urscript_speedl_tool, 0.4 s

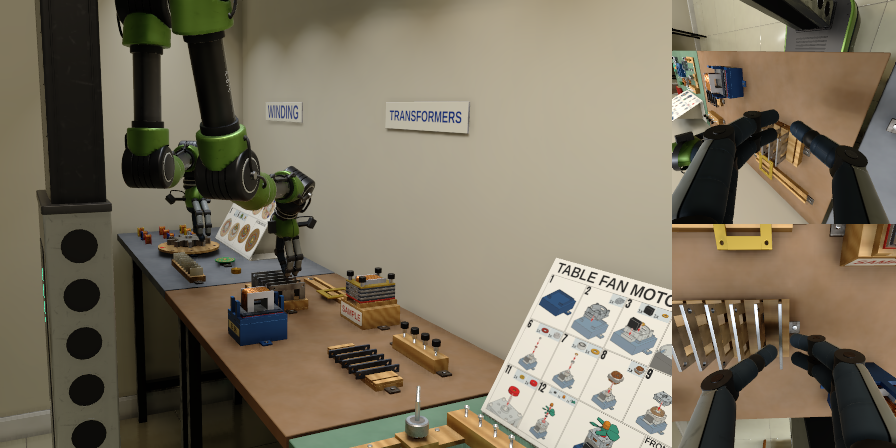R -117 410 1648, 7 100 0, 51 -3 -86, 14, tips 0 -16 145, 12 15 147, -12 15 147. L -366 348 1799, 28 77 -58, -34 64 69, 13, tips 0 16 145, 12 -14 146, -12 -14 146. Base. Camera 1340, 0 17 98, 100 -2 0

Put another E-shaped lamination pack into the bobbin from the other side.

speedl(in_tool([0.002, -0.001, 0.019, 0.02, -0.05, 0.08]), a=5) # right
rq_move(226) # right
set_thumb([0.000, 0.000, 0.000]) # right
set_index([0.000, 0.000, 0.000]) # right
set_middle([0.000, 0.000, 0.000]) # right
speedl(in_tool([0.000, 0.000, 0.000, 0.00, 0.00, 0.00]), a=5) # left
rq_move(229) # left
set_thumb([0.000, 0.000, 0.000]) # left
set_index([0.000, 0.000, 0.000]) # left
set_middle([0.000, 0.000, 0.000]) # left
set_base([0.000, 0.000, 0.000])
